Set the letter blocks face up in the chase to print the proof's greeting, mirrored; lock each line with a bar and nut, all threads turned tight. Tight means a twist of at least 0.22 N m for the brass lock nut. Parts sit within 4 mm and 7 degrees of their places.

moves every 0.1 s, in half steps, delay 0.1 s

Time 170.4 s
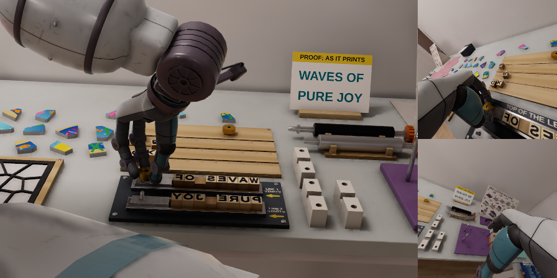C527 R594549418500600500538500593119t521486652i530630654m506630655e608548295 L476617455500600500571500429015t522460653i534424654m508425654e389525434

L498500501502590499500e421482488
L498500504502592499500
L498500504502592499500
L498500504502592499500e401510482
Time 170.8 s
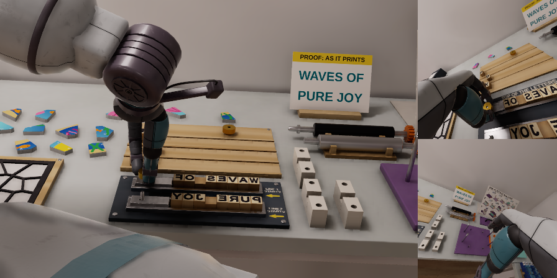C527 R593549418500600500538500593119t521486652i530630654m506630655e608548295 L476617455500600500524500403015t522461653i534425654m508425654e375522432

L498500504502592499500
L500500503499592498500e407512477
L500502506499590498500e420508477
L501502504500586497500
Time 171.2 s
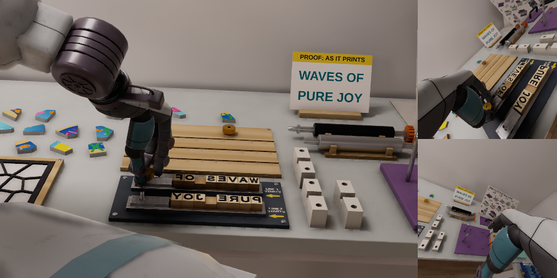C527 R593549418500600500538500593119t521486652i530630654m506630655e608548295 L476617455499600500454500411015t523461653i534425654m508426654e356524428

L501502504500576497500e460486481
L501502504499566498500
L501502504499562498500
L501502504499558498500t498483494m500506498
